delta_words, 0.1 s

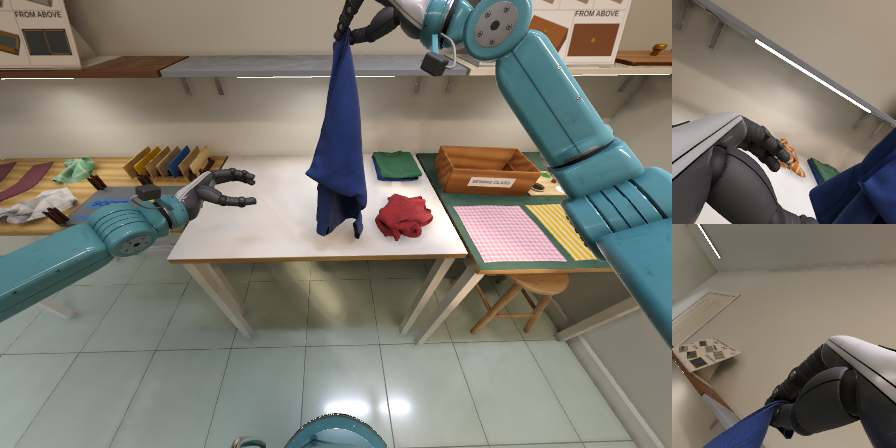R 13 48 486, -69 53 49, -44 -85 30, 0, tips 12 42 125, 21 49 125, 2 51 126. L -194 305 405, 92 27 28, 27 6 -96, 62, tips 15 -8 124, 21 -85 125, 4 -85 126. Base. Head -1 46. Camera 1339, 0 72 70, 100 0 0

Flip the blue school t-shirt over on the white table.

R left 1 up 1 away 1 ccw 5 open 1t506533484i497480489m503489493 L right 6 up 5 away 5 tipnear 1 cw 4 tipleft 2 open 1t501500500i500500500 B500500500
